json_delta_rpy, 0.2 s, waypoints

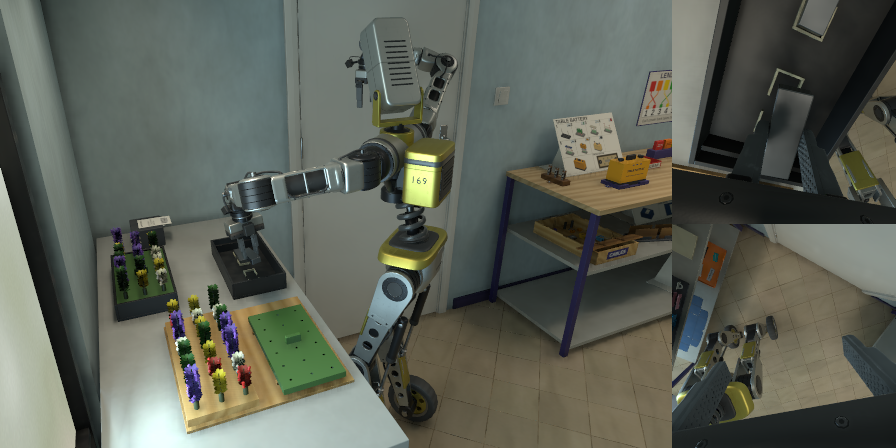R 298 -358 475, 0 0 -100, 0 -100 0, 110. L 412 269 98, -11 -6 -99, -50 -86 10, 30. Base. Camera -467 1410 839, 41 -81 -41, -89 -45 0

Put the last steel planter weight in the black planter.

{"right": {"position": {"x": -0.4, "y": 0.1, "z": 0.2}}, "left": {"position": {"x": 6.8, "y": -3.7, "z": -24.9}, "rotation": {"roll": -0.5, "pitch": 0.0, "yaw": -6.0}, "grip": 0.18}, "base": {"forward": -0.1, "left": 0.0, "turn_left": 0.0}}
